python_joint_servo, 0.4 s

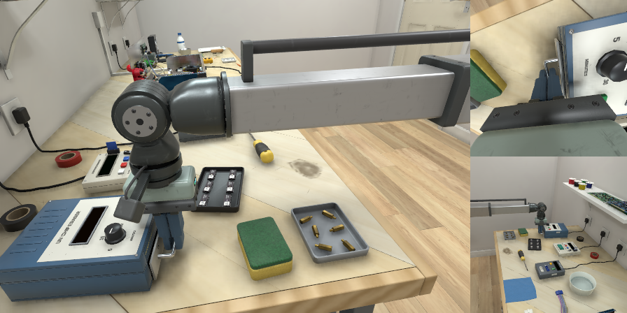R joints -43 92 258 261 0 -91 94, 798 694 30, 0 0 -100, 78 63 1, 6. Camera 498 894 365, 55 -68 -49, -80 -60 -7
arm.servo_j([-0.748, 1.599, 0.258, 0.261, -0.002, -1.594, 1.642])
arm.gripper.move(0.006)

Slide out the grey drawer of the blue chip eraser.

arm.servo_j([-0.750, 1.599, 0.248, 0.251, -0.002, -1.594, 1.643])
arm.gripper.move(0.004)
